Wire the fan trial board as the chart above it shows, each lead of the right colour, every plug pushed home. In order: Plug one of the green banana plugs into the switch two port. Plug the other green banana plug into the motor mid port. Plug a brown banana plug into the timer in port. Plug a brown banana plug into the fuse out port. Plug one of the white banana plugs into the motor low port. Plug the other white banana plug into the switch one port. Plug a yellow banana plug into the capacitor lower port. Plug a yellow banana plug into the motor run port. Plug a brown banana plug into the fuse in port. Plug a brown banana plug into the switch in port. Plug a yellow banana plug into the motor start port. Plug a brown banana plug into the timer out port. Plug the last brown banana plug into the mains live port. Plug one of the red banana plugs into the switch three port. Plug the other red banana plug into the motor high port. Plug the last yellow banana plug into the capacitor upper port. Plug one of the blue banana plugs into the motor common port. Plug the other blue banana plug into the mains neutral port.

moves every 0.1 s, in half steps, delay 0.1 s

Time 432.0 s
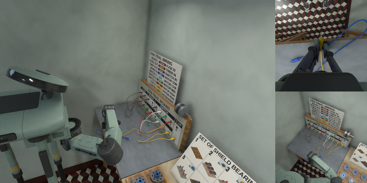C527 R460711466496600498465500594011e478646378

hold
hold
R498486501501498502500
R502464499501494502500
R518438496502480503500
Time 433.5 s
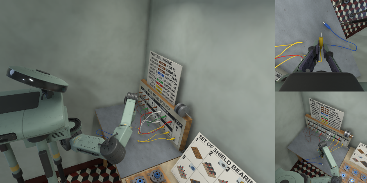C527 R498684462490599493400490498010e482646383

R587474493499418498500e506478529
R587474493497418499500e512486530
R588474494497418499500e511480536
R588476494494420501500e510480539
R588474494491420501500e517488546
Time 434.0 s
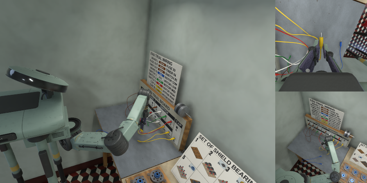C527 R519678461496599487424489437010e484643390

R587474495486418504500e518488555
R587476495479418504500e512478561
R583476498473422502500e505466568
R577476499467426500500e502470564
R576480497461430494500e503478557
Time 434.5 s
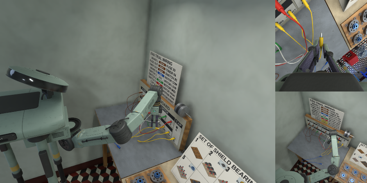C527 R541671459505596473485474405011e488638405

R578486496459432490500
R577500495465442489500
R571510493473456491500e508512514
R553516495484474493500e510518505
R534516498492488495500
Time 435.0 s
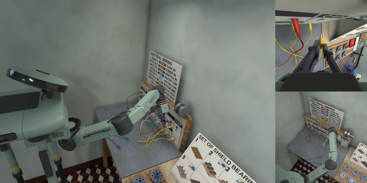C527 R562670458531583453533444424011e490637416

R518510498498496497500
hold
hold
hold
R503498501
R506498501
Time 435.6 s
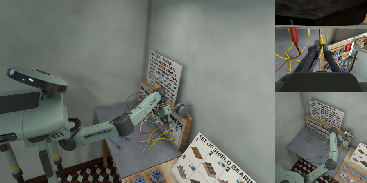C527 R566672457534581453534442426011e490638416

R508500505
R509502506
R510500505
R510500505
R509500504501498497500
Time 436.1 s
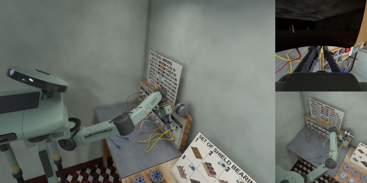C527 R568672458534581453534443426011e491638418

R509502504
R511500503503496493500
R512500504504494491500
R512500504
R513500506503496493500
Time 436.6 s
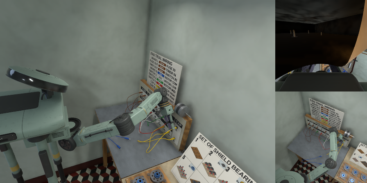C527 R570672459538581455535442426010e491639417

R516500507
R516500507
R514500508
hold
R512502504
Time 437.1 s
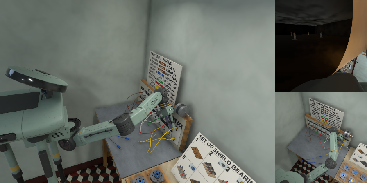C527 R571672460539581456534443426011e491639419

R508502502
R504502500
R500502500
R499502498
hold
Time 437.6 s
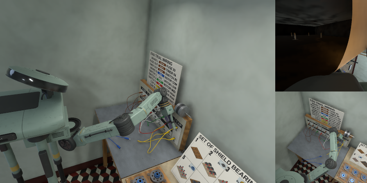C527 R571672460541580456534442426010e491638417

hold
R500500500500500500515
hold
hold
hold
